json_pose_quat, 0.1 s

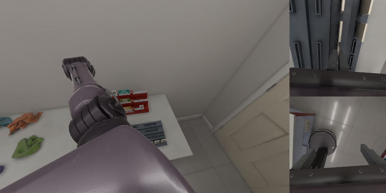R 398 -320 444, 0 0 -100, 0 -100 0, 110. L 39 409 74, 1 0 -100, -39 -92 0, 3. Base. Head 57 46. Camera 97 68 839, 37 58 -73, 84 -55 0
{"right": {"position": [0.398, -0.320, 0.444], "rotation": [0.000, -1.000, 0.000, 0.001], "gripper": 0.110}, "left": {"position": [0.039, 0.409, 0.074], "rotation": [0.001, -0.980, 0.201, -0.003], "gripper": 0.003}, "base": [0.000, 0.000, 0.000], "head": [0.994, 0.811]}

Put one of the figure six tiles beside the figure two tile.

{"right": {"rotation": [0.001, -1.000, 0.000, 0.000]}, "left": {"position": [0.038, 0.409, 0.076], "rotation": [0.001, -0.980, 0.201, -0.004], "gripper": 0.000}, "head": [0.992, 0.811]}
